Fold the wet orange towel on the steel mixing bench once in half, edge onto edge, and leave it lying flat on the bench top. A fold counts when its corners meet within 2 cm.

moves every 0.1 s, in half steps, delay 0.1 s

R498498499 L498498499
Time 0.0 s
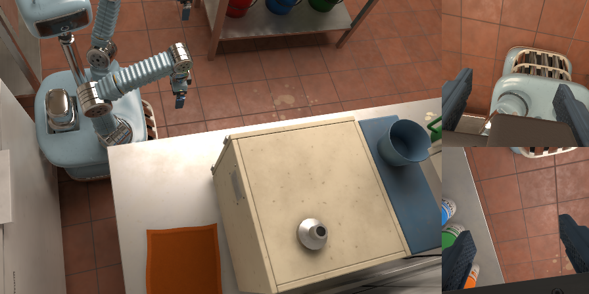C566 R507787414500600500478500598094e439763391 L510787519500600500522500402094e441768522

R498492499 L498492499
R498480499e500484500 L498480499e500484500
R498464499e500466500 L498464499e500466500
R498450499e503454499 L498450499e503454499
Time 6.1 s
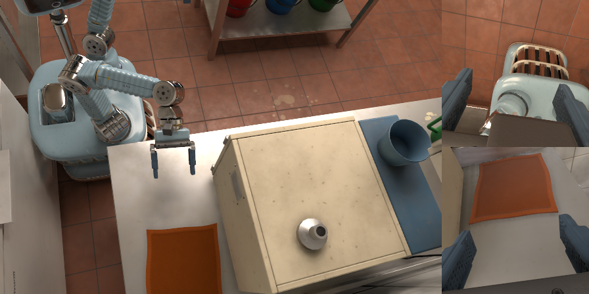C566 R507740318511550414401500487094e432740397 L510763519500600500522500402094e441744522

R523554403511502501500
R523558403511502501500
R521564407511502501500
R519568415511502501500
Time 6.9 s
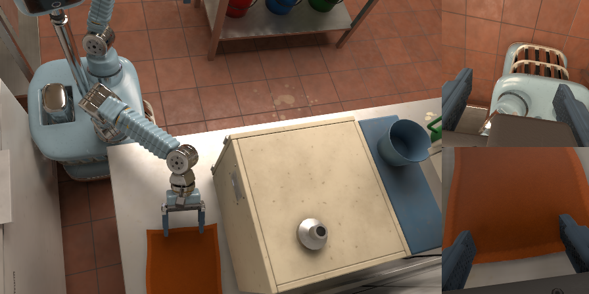C566 R516768281507563423400500491094e450743375 L510763519500600500522500402094e441744522

R499522493
hold
hold
R491508513502498501500
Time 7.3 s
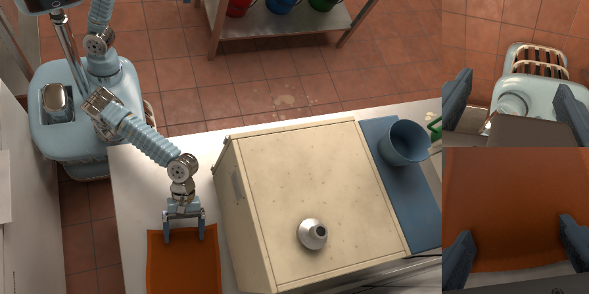C566 R516771280508564423400500490094e450743374 L510764519500600500522500402094e441744522

R481508531
R468508555502496501500
R461508572e453486563
R455506587504496500500e445488573
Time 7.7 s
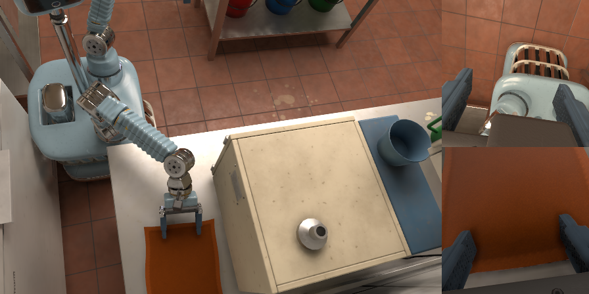C566 R513771287509563423401500488094e443741383 L510764519500600500522500402094e441744522

R454506591504494500500e440492574
R453506593
R451506592504496500500
R452506590506496501500
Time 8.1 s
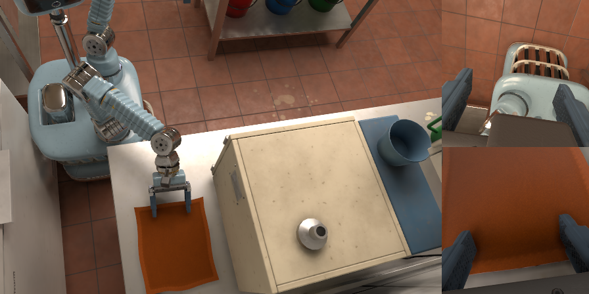C566 R504771304512563423401500485094e431740397 L510763519500600500522500402094e441744522

R451506592505494503500
R453506588504494502500e438518560
R456506583e440522556
R463506569504498500500e452520542
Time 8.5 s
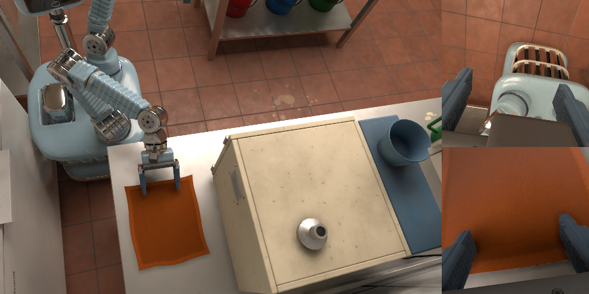C566 R497771319515563424402500481094e421742406 L510764519500600500522500402094e441744522

R474502549504496500500e463516526
R482488525504496502500
R489468503502494501500
R491446475498492499500
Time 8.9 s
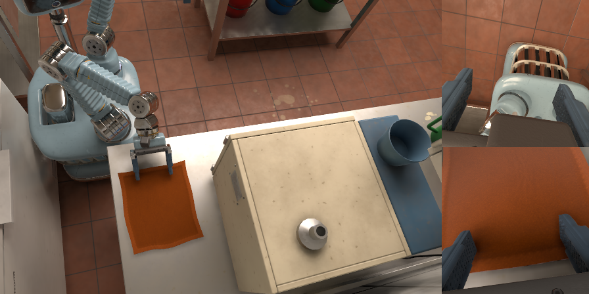C566 R491769329517563424403500478094e412746412 L510764519500600500522500402094e441744522

R487436452496492498460
R483444430494494499460
R479456416494494499460
R476470405494496499466
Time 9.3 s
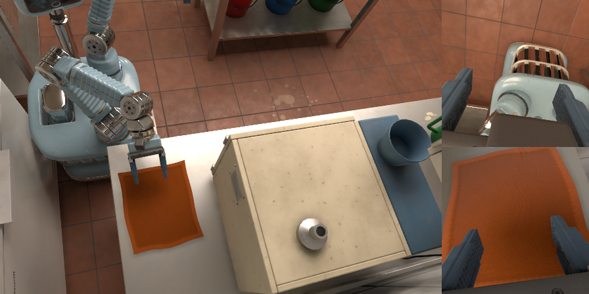C566 R489759319521561424404500473062e412745405 L510764519500600500522500402094e441744522

R477478404495498497500e514494462
R478486406495498497500e517494464
R477490413
R481496429496500500500
